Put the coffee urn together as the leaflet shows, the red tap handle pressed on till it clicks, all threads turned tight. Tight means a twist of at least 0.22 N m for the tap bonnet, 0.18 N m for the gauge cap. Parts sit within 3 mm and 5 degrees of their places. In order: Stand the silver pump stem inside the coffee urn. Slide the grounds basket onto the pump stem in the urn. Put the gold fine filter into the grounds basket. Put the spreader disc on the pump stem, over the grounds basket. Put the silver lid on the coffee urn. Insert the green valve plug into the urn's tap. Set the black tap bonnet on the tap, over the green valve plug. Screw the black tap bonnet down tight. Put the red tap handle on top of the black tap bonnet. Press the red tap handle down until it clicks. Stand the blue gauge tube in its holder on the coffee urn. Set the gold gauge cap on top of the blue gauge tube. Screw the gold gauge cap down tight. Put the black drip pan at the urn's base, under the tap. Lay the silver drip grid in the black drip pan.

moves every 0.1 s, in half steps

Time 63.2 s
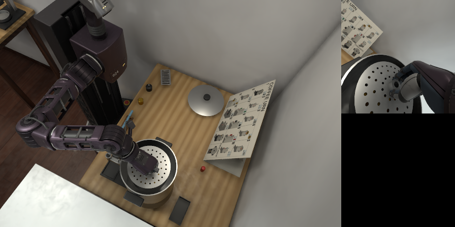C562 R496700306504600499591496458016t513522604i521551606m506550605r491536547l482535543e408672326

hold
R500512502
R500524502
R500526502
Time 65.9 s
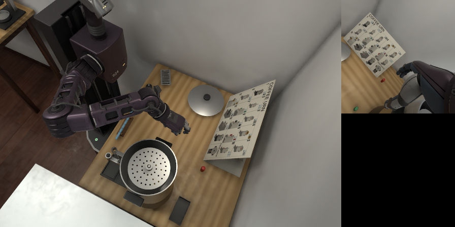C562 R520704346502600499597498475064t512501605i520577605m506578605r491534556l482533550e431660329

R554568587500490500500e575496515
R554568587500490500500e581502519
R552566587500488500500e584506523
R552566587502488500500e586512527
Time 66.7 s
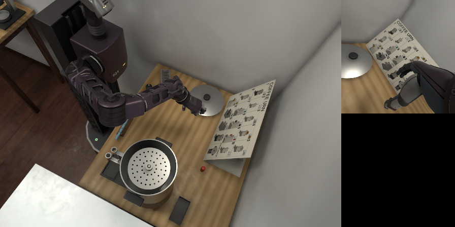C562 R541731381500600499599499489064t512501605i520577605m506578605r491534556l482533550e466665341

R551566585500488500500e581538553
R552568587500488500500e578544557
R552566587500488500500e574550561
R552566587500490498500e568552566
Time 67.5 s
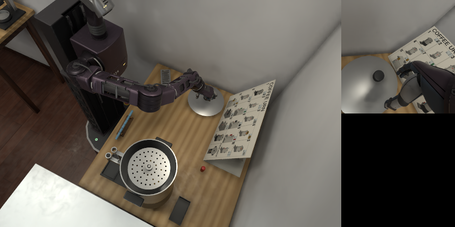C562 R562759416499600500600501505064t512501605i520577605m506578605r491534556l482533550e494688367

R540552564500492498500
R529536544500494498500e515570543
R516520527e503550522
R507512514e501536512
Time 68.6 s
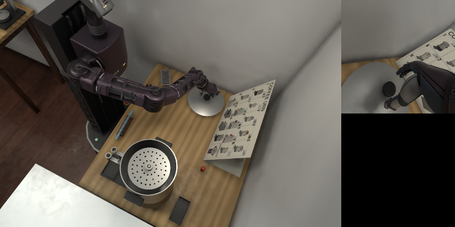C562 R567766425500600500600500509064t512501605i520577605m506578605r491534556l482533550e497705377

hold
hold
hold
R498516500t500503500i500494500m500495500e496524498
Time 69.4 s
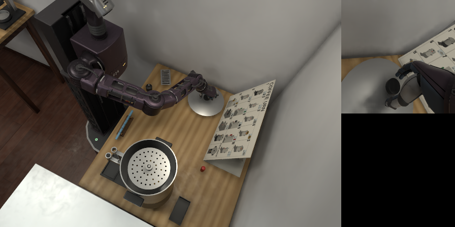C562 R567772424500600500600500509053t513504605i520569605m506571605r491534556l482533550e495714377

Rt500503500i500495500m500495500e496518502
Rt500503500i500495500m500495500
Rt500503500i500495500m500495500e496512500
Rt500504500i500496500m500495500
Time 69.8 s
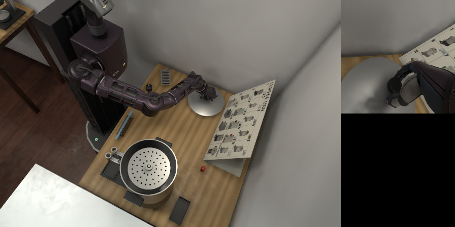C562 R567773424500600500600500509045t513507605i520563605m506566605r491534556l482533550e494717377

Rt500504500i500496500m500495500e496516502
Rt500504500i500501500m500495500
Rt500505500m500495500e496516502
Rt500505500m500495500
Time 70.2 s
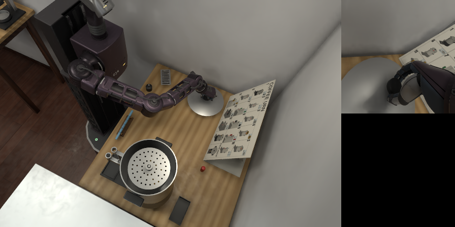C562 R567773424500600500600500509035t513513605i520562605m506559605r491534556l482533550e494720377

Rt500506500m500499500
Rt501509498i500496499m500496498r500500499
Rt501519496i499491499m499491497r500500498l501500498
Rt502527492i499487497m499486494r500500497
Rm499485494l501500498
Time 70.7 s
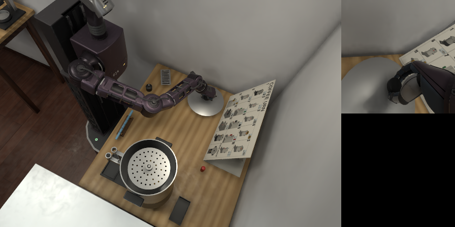C562 R567773424500600500600500509030t513516604i520560605m505558605r491534553l482533548e493720377

Rt501521495i499491498m500487496r500500498l501500498
R500492500r500500498
R500478502r500500498l500500498
R498468502r500500498l500500498
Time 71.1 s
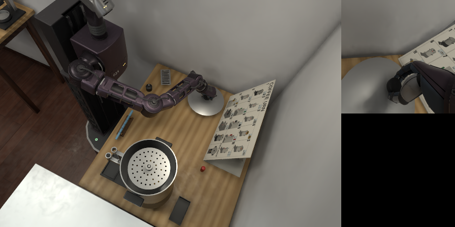C562 R567771424500600500600500509030t513516605i520559605m506558606r492533551l482533546e494720377

R498464502t501523494i499490498m499487495r500500498
R498472500r500501498l500501498
Rt502526492i499489497m499485494r500501498
Rt502528491i498487497m500484493
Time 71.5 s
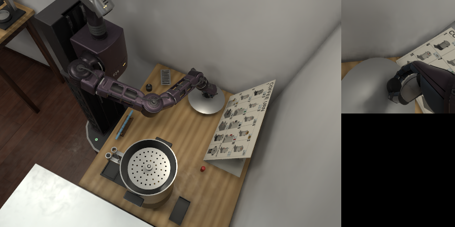C562 R567767424500600500600500509030t513516604i520559605m505558606r492534549l482534544e494717376

Rt503530490i498487496r500501499l500501499
Rr500501499
R498496502
R498488502e500488500
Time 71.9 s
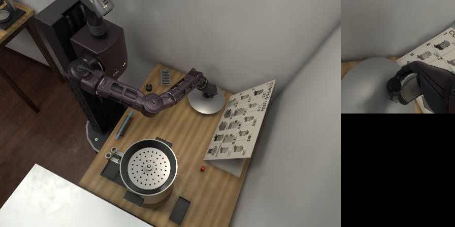C562 R567767424500600500600500509030t513516604i520559605m506558606r492535548l482535543e494717376

R498474502e500474500
R498456500e500458500
R498446500e502450500
R498436500e502444498
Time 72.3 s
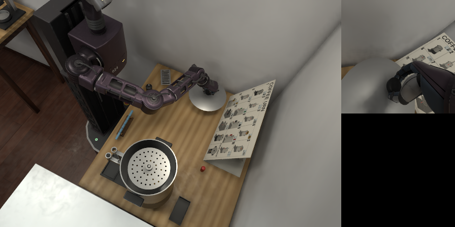C562 R567758424500600500600500509030t513516605i520559605m506558606r492535548l482535543e494710376

R498442502e502448500
R498446502e502450500
R498456502e500456502
R498456502e500456502
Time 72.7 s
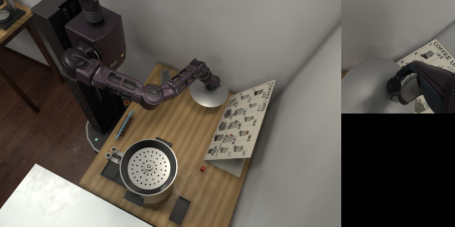C562 R567748424500600500600500509030t513516605i520559605m506558606r492535548l482535543e494700376

R498464502e500458502
R498476502e500472502
hold
hold
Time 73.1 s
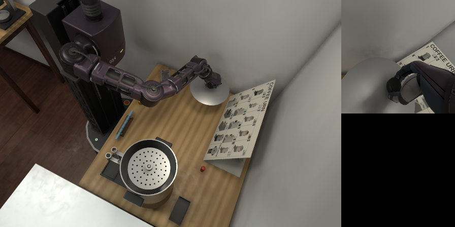C562 R567744424500600500600500509030t513516605i520559605m506558606r492535548l482535543e494694376

hold
hold
hold
B499500498
B493498488
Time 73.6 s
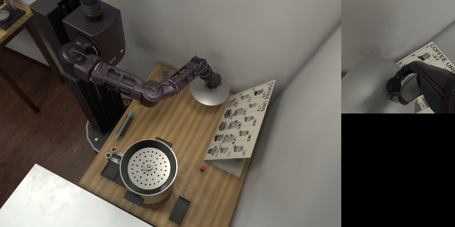C562 R567744424500600500600500508030t513516605i520559605m506558606r492535548l482535543e494694376

B482496472
B470494453
B461493441
B458492435
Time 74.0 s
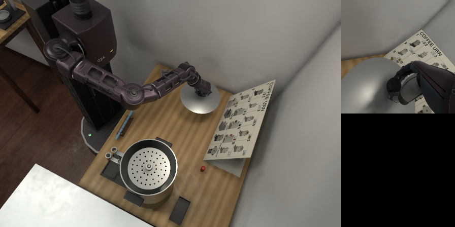C562 R551744410500600500600500495030t513516605i520559605m506558606r492535548l482535543e476694372

B460492438
B466493446
B477495464
B489498483
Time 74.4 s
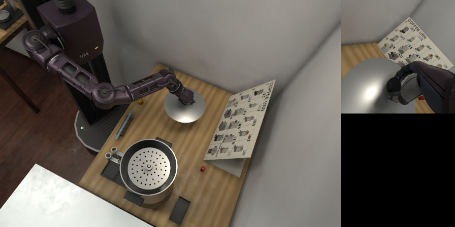C562 R534743398500600500598500482030t513516605i520559605m506558606r492535548l482535543e451694371

hold
hold
hold
Rm498483492r500501499
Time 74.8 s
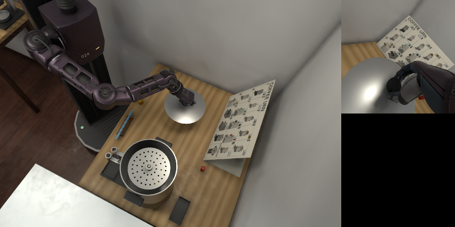C562 R534744398500600500598500481030t513516605i520559605m506558606r492535548l482535543e450694372

hold
hold
hold
R495482490t502529490m501485493
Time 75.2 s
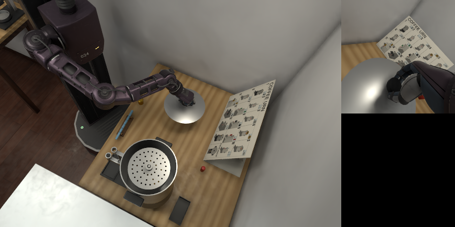C562 R534744398500600500598500481029t513516605i519559605m504557605r492536547l482535543e450694371

R489462479
R482436463
R475418451
R472406444
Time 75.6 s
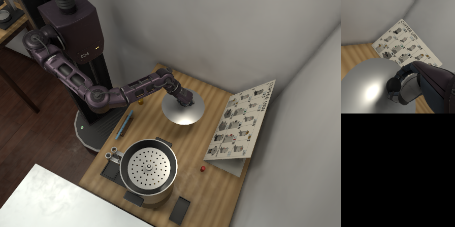C562 R531733391500600500598500481029t513516604i520559605m506557605r492536547l482535543e447689365

R472404440
R472402440e467444456
R472404442500498500500e467432460
R474400439
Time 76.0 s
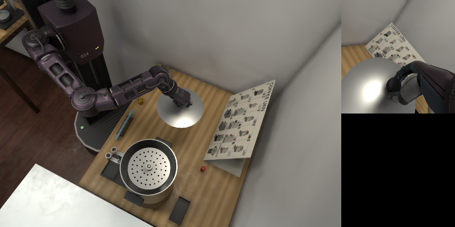C562 R526714378500600500598500482029t513516604i520559605m506557605r492536547l482535543e441678355

R472400440
R472402440e464418476
R472404440t501529491e463420480
R470410432e465434484
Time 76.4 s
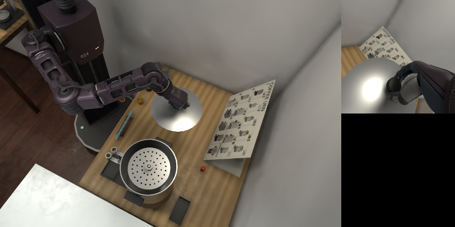C562 R520693364500600500598500482029t513516605i520559605m506557605r492536547l482535543e433663350

R465424424e463448484
R460448410e459464481
R456470401e456486477
R453490397
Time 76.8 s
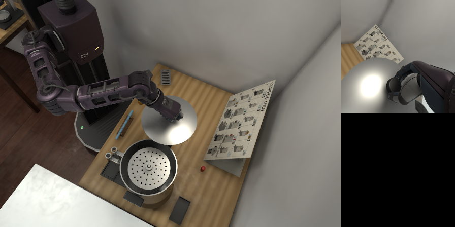C562 R513684348500600500598500482029t513516605i520559605m506557605r492536547l482535543e425656346

R455496397500498500500
R455500395
R456502399
R456512401
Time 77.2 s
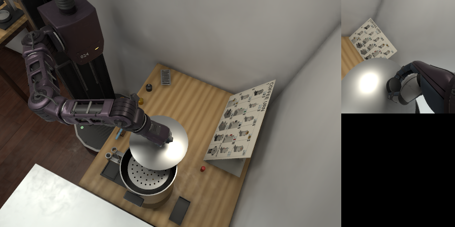C562 R503684323500600501599500483029t513516605i520559605m506557605r492536547l482535543e418659342

R456520407
R465522426
R477516451
R488510475
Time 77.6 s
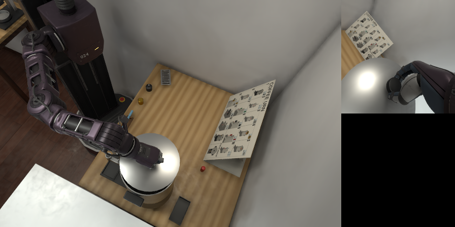C562 R496689309500600501599500483029t513516605i520559605m506557605r492536547l482535543e417662341

R495504488
R498500498498500500500
hold
hold
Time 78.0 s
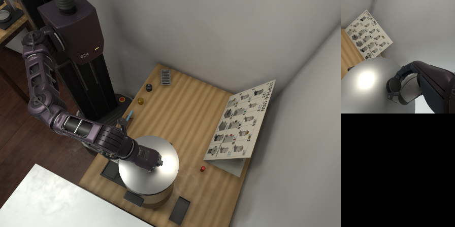C562 R496689307500600500599500483029t513516605i520559605m506557605r492536547l482535543e417663341

hold
hold
R500496504
R502496506
hold
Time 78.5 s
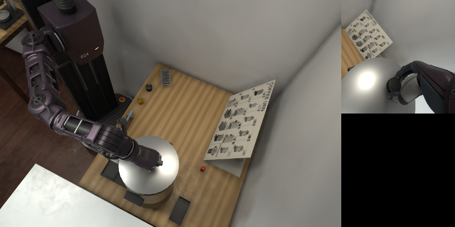C562 R496689307500600500599500483029t513516605i520559605m506557605r492536547l482535543e417663341

R500496506
hold
Rt500530490i499487497m499485494
R500496504
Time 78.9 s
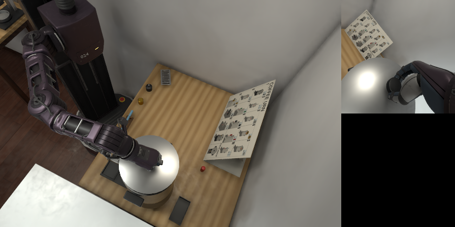C562 R496689308500600500599500483029t513516605i520559605m506557605r492536547l482535543e417663341

R500498502
R498500498
R496504498t504529490m498484493
R496506500
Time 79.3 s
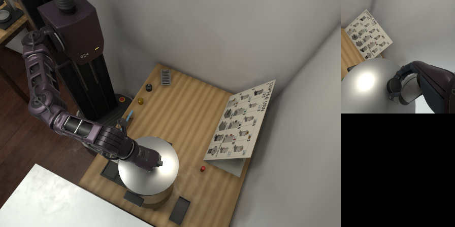C562 R496690307500600500599500483029t510516604i521559605m505558605r492536547l482535543e417663341

R498508502
R500508504e492500500
R500510504
R500508506
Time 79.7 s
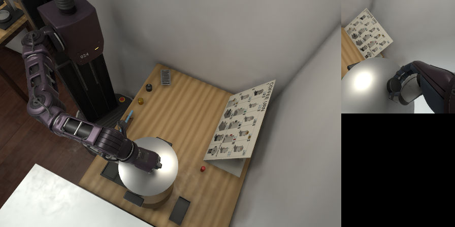C562 R496692307500600500599500483028t511517604i521559605m503557605r492536547l482535543e416664340

R500506506
R500502504
R500496504
Rt504528491i497486496m501485495
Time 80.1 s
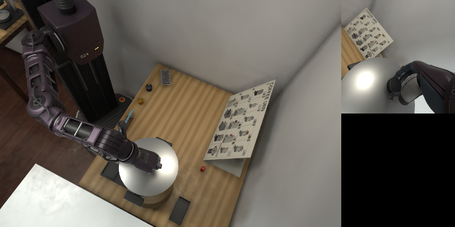C562 R496693307500600500599499483028t511517604i521559605m503557605r492536547l482535543e416664340

hold
hold
hold
hold
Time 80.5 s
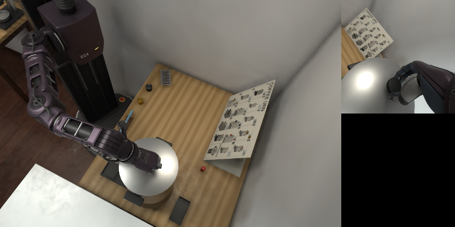C562 R496693307501600500599499483029t512517604i520559605m504557605r492536547l482535543e416664340

R500498506t504527492m501486494
Rt502514497i499493498m501493497
Rt500499500i500501500m499500500
Rt500498500i500503500m499502500
Rt500496499i500504500m500504500
R500500504t501491499i500511500m501513500r500500501l500500501
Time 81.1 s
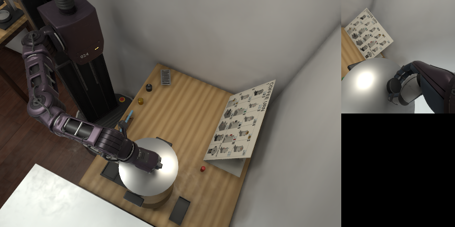C562 R496693307500600500599500483035t511513604i520562605m503559606r492536547l482535543e416664340

R500496502t501491500m502515499r500499503l500499503
R500480500t501495501i500506500m501509500r500498506l501497504
R502462508t500499501r500500504l501499504
R518460533500508500500t500501500m501499500r500500502l500500503
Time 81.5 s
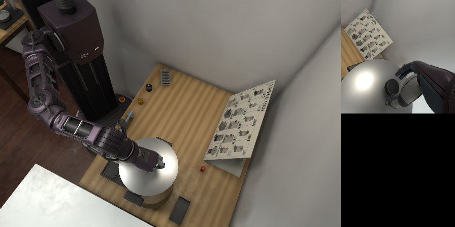C562 R496690307500600500599500483054t512505604i520571605m505572605r492534551l482533546e417662341

R536472562500518500500r500500502l500500502
R551498583500524500500t500501500
R556524593500526500500l500500501
R556542593500526500500r500500502l500500501e525502510
